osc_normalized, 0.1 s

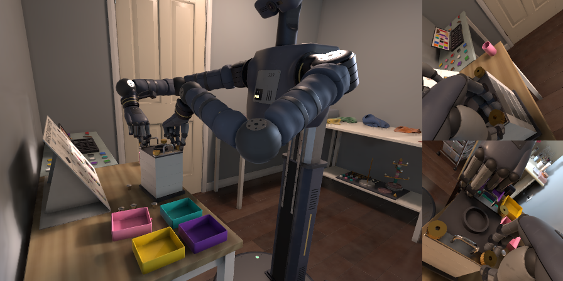R 521 -197 192, -1 -1 -100, -21 98 -1, 18, tips 15 30 124, 23 63 125, 7 63 124, -10 41 57, -21 41 52. L 405 -105 193, 0 1 -100, -21 98 1, 18, tips 15 -31 124, 23 -64 125, 6 -63 124, -10 -41 58, -21 -40 53. Base. Camera 649 680 437, -41 -87 -26, -91 42 3

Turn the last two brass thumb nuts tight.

[0.000, 0.000, 0.000, 0.001, 0.006, -0.290, 0.93, 0.000, 0.000, 0.000, 0.000, 0.000, 0.000, 0.000, 0.000, 0.000, 0.000, 0.000, 0.000, -0.002, 0.005, -0.006, 0.005, 0.005, 0.000, -0.011, 0.001, -0.280, 0.94, 0.000, 0.000, 0.000, 0.000, 0.000, 0.000, 0.000, 0.000, 0.000, 0.000, 0.000, 0.000, 0.000, 0.000, 0.000, 0.000, 0.000, 0.000]
